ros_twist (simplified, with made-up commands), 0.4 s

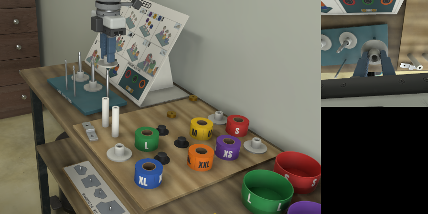R 476 -82 968, -1 0 -100, 8 -100 0, 23. Camera 41 -984 1319, 51 73 -45, 84 -54 7

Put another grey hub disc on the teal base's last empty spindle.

twist: {linear: {x: -0.003, y: -0.002, z: -0.075}, angular: {x: 0.00, y: 0.00, z: 0.00}}
gripper: {position: 0.017}
